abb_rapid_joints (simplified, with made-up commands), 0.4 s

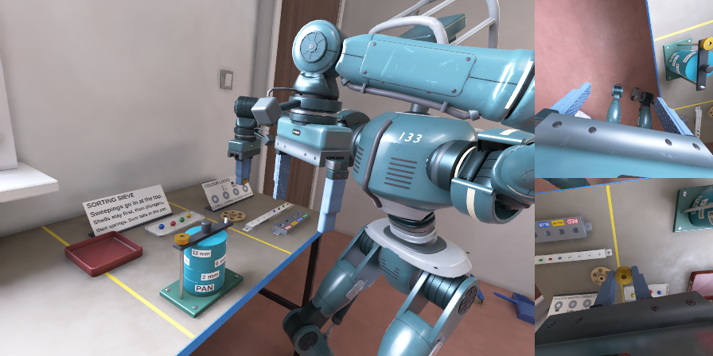R joints 107 68 -96 123 -79 95 -72, 366 -275 193, -1 0 -100, 80 60 -1, 27. L joints 116 36 -95 94 -68 98 -121, 457 151 290, 0 0 -100, 0 -100 0, 110. Torso joints 309. Base. Camera 690 461 439, -46 -84 -28, -88 46 10
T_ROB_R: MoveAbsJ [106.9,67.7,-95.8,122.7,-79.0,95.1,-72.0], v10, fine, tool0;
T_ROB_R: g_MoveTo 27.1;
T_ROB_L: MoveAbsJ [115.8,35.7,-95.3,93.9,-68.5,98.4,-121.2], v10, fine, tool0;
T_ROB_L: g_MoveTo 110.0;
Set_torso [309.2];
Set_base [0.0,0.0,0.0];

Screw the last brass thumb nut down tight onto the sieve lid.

T_ROB_R: MoveAbsJ [105.3,50.7,-93.9,111.0,-77.7,93.6,-83.8], v300, fine, tool0;
T_ROB_R: g_MoveTo 21.6;
T_ROB_L: MoveAbsJ [115.8,35.7,-95.2,93.9,-68.4,98.4,-121.2], v10, fine, tool0;
Set_base [0.2,0.2,0.0];
